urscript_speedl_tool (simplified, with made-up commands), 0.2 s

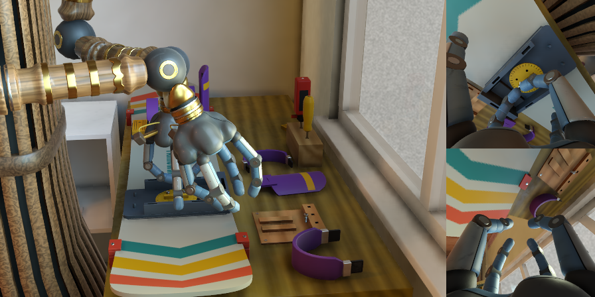R 20 556 1110, 46 88 -8, 87 -47 -14, 51, tips 0 -35 179, 35 0 179, 0 35 179, -35 0 179. L -114 637 1346, 1 100 0, -99 1 -10, 3, tips 0 11 163, 131 0 168, 0 -12 163, -132 0 168. Base. Camera 743, 0 38 92, 100 1 0

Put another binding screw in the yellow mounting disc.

right: speedl(in_tool([0.000, -0.001, -0.001, 0.00, 0.00, 0.00]), a=5)
right: rq_move(189)
right: set_thumb([0.000, 0.000, 0.000])
right: set_index([0.000, 0.000, 0.000])
right: set_middle([0.000, 0.000, 0.000])
right: set_ring([0.000, 0.000, 0.000])
left: speedl(in_tool([-0.002, 0.085, 0.051, -0.01, 0.01, 0.02]), a=5)
left: rq_move(255)
left: set_thumb([0.000, 0.000, 0.000])
left: set_index([0.000, 0.000, 0.000])
left: set_middle([0.000, 0.000, 0.000])
left: set_ring([0.000, 0.000, 0.000])
set_base([0.000, 0.000, 0.00])
